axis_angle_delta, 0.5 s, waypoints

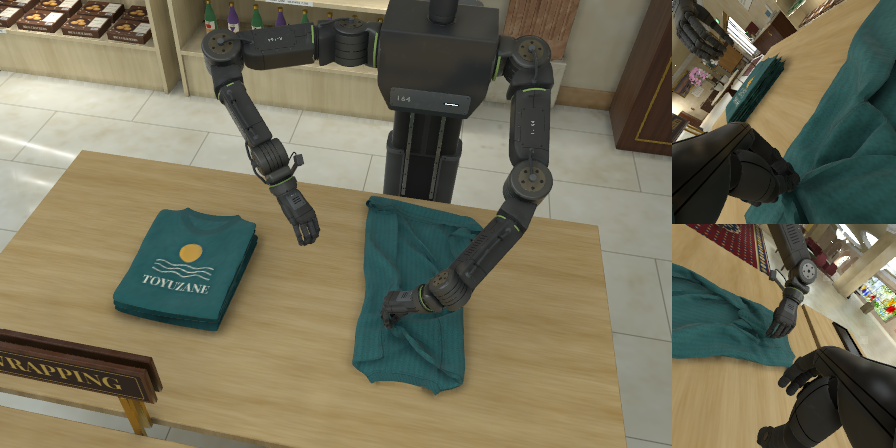R 440 -247 992, 0 0 -100, 59 81 0, 44, tips 13 11 105, 17 68 105, 3 67 105, -11 67 102, -23 69 92. L 548 -8 855, 8 -12 -99, 24 97 -10, 0, tips 10 -39 104, 18 -39 105, 3 -42 107, -11 -38 102, -24 -40 92. Base. Camera 1432 15 2055, -69 -13 -71, -20 98 1

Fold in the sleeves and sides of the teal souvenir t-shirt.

right thumb: 0.0 0.0 0.0; index: 0.0 0.0 0.1; middle: 0.0 0.1 0.0; ring: 0.0 -0.1 0.0; little: 0.0 0.0 0.0
left position: 0.2 -0.8 -1.1; rotation: 0.27 -0.92 -0.30 0.1; thumb: 0.7 -3.1 -2.0; index: -0.3 1.9 -1.1; middle: 0.3 1.3 -0.8; ring: 0.0 0.0 0.0; little: 0.0 0.0 0.0
